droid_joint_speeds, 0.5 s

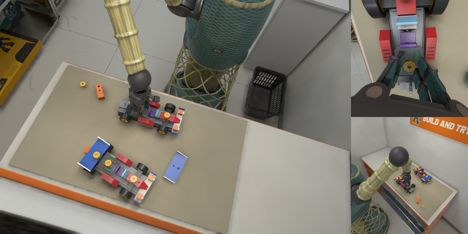R joints 153 27 9 130 -53 -36 154, 562 -270 85, 1 0 -100, 93 -36 1, 32. Torso joints 603. Base. Camera 1020 -96 1083, -42 -1 -91, -26 96 11

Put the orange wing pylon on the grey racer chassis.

[0.10, 0.09, 0.05, -0.01, 0.03, -0.17, -0.19, 0.71, -0.003, 0.000, 0.000, 0.000]
